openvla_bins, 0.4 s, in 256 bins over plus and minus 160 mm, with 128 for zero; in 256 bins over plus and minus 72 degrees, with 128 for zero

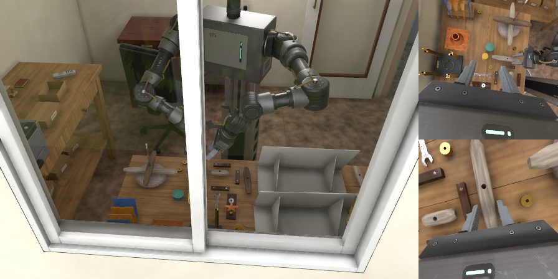R -70 147 1859, -4 98 20, -99 -6 10, 39. L 2 51 1504, -53 59 61, 17 -63 76, 52. Base. Camera 1323, -1 -77 -64

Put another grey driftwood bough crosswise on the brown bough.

128 131 130 128 128 128 90 128 128 128 128 128 128 121 128 128 128
